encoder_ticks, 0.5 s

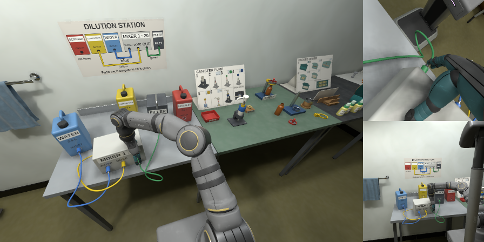R joints 2 53 56 68 142 -84 43, 501 233 89, 50 6 -86, -86 -9 -51, 81, tips 14 -31 88, 20 103 98, 4 106 101. Torso joints 497. Base. Camera 19 135 658, 73 -21 -65, -27 -96 0
2067,2654,2686,2824,3663,1097,2538,81,14,-31,88,20,103,98,4,106,101,497,0,0,2048

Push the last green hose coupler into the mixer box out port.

2075,2651,2682,2850,3654,1128,2545,81,13,-31,89,20,102,98,4,107,101,497,0,0,2048
